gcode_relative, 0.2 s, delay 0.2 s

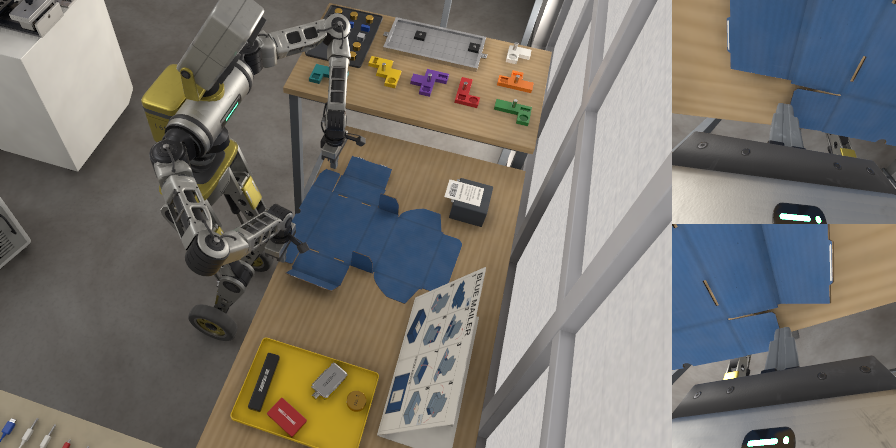R 328 -184 40, 0 0 -100, -3 -100 0, 0. L 339 219 40, 0 0 -100, -3 -100 0, 0. Base. Camera 783 -1021 1579, -19 54 -82, 93 36 3

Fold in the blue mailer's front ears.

T1 G91 G1 X-0.4 Y7.4 Z-3.2
T2 G91 G1 X-0.1 Y-7.1 Z-3.1
